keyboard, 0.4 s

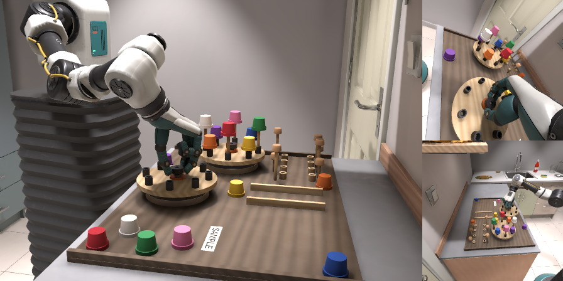R -69 280 820, -1 100 1, 79 0 62, 24, tips 15 27 124, 24 67 125, 6 66 126, -9 40 66, -21 39 59. Base. Camera 350, 0 26 96, 100 0 0

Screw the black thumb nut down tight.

> d1 s1 q1 x17 thumb 1 10 -3 index -1 -4 -1 middle 0 -4 -2 ring -1 0 -3 little 1 0 -3
